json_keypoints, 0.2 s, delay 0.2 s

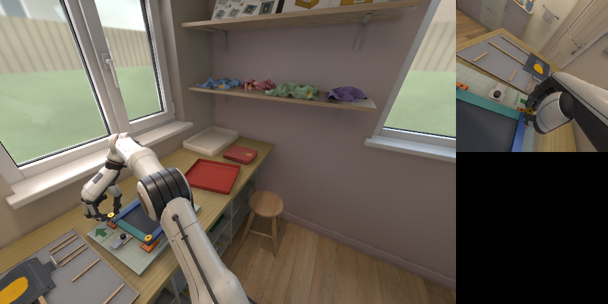R 703 106 883, -1 0 -100, -16 99 0, 17, tips 21 46 177, 33 84 178, 9 84 177, -15 61 80, -31 59 72. Base. Camera 9 95 1452, 64 -59 -49, -68 -73 0
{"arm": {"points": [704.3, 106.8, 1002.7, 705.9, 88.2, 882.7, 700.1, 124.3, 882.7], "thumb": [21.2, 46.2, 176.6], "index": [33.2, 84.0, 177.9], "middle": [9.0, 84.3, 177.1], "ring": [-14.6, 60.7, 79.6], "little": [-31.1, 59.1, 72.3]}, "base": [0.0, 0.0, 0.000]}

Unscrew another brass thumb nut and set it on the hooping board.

{"arm": {"points": [697.3, 122.1, 1002.9, 695.8, 111.3, 882.9, 698.9, 132.0, 882.8], "thumb": [23.4, 62.1, 171.7], "index": [32.2, 75.0, 174.9], "middle": [9.0, 77.2, 174.1], "ring": [-14.9, 61.2, 79.2], "little": [-30.1, 58.4, 73.1]}, "base": [-0.1, 0.1, 0.000]}
